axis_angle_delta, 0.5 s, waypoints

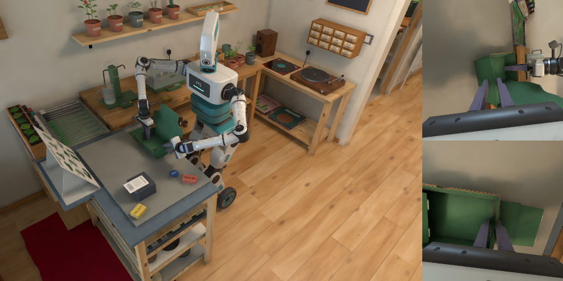R 482 -133 27, 0 0 -100, 2 -100 0, 20. L 477 82 74, 2 -83 -56, 2 -55 83, 26. Base. Camera 1266 1283 1307, -54 -55 -63, -74 67 5

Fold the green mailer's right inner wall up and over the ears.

right position: -0.1 -0.3 2.0; rotation: -0.96 -0.27 0.07 0.2; gripper: 2.0
left position: 0.1 -0.1 -0.2; rotation: 0.34 0.54 -0.77 0.7; gripper: 2.5
base: 0.0 0.0 0.0
